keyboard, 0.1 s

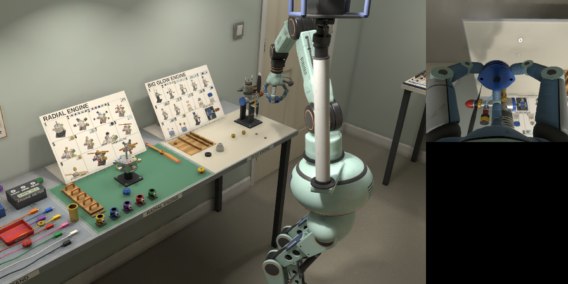R 322 895 2092, -1 100 1, -96 0 -27, 51, tips 0 -34 139, 28 17 136, -29 16 136. Base. Camera 1871, 1 48 88, 100 -2 0

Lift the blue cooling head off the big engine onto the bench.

> d1 f23 x15
